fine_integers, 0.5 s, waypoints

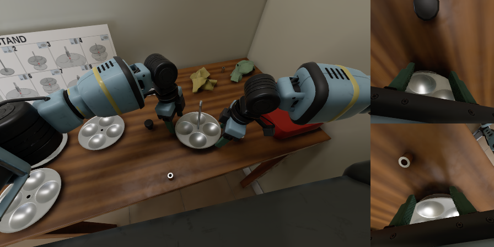R 438 -190 39, 13 21 -97, -86 50 -1, 70. L 523 -44 42, -7 -13 -99, 87 -49 0, 70. Base. Camera 198 -14 469, 58 -12 -80, -20 -98 0
43815,-19046,3891,-14564,25290,1699,6976,52304,-4448,4234,26369,15415,-1976,7029,0,0,0

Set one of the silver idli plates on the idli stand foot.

43387,-19822,3889,-14636,25204,1791,6897,52638,-3759,4246,26345,15279,-2126,6916,-11,5,2
